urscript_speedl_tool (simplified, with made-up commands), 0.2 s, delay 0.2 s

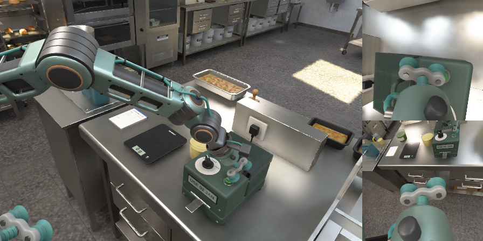R -204 342 220, 35 51 79, 90 6 -43, 40. L 188 516 507, 59 81 -1, -71 51 -48, 40. Camera 685, 2 56 82, 100 -4 0

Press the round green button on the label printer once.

right: speedl(in_tool([0.000, 0.000, 0.000, 0.00, 0.00, 0.00]), a=5)
right: rq_move(0)
left: speedl(in_tool([-0.005, 0.012, 0.023, 0.00, 0.00, 0.00]), a=5)
left: rq_move(0)
